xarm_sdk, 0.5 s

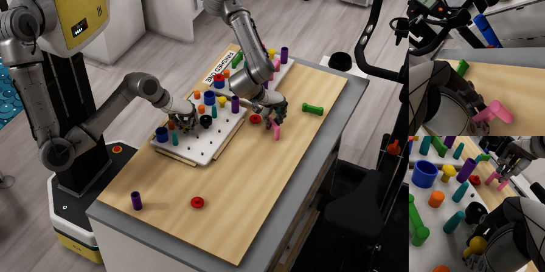R 491 -27 887, 0 0 -100, 85 52 0, 8, tips 17 39 132, 26 65 135, 6 61 133, -11 47 60. L 749 129 886, 0 0 -100, -59 -80 0, 9, tips 16 -35 134, 25 -61 136, 7 -60 135, -11 -47 60. Base. Camera 1244 -1077 2190, -37 58 -72, 87 50 -5
right.set_servo_cartesian([491.1, -27.0, 887.0, -179.9, -0.1, 121.6])
right.set_gripper_position(62)
right.move_thumb(16.9, 39.1, 131.6)
right.move_index(26.2, 65.0, 134.9)
right.move_middle(5.9, 60.7, 133.4)
right.move_ring(-10.7, 47.0, 60.0)
left.set_servo_cartesian([748.6, 129.3, 886.5, 180.0, 0.2, -36.4])
left.set_gripper_position(76)
left.move_thumb(16.0, -34.9, 134.1)
left.move_index(25.2, -60.7, 135.6)
left.move_middle(6.7, -60.2, 135.2)
left.move_ring(-10.8, -46.7, 60.3)
base.move(0.0, 0.0, 0.0)

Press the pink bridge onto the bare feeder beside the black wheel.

right.set_servo_cartesian([489.7, -27.3, 888.9, -181.4, 0.2, 121.7])
right.set_gripper_position(0)
right.move_thumb(16.8, 47.2, 129.3)
right.move_index(24.2, 57.5, 132.4)
right.move_middle(6.3, 57.3, 131.5)
right.move_ring(-10.7, 47.0, 59.9)
left.set_servo_cartesian([747.6, 130.1, 887.1, 180.0, 0.2, -36.4])
left.set_gripper_position(0)
left.move_thumb(16.0, -49.0, 129.1)
left.move_index(23.8, -53.3, 133.0)
left.move_middle(6.0, -53.8, 131.9)
left.move_ring(-10.8, -46.0, 60.6)
base.move(0.0, 0.1, 0.0)
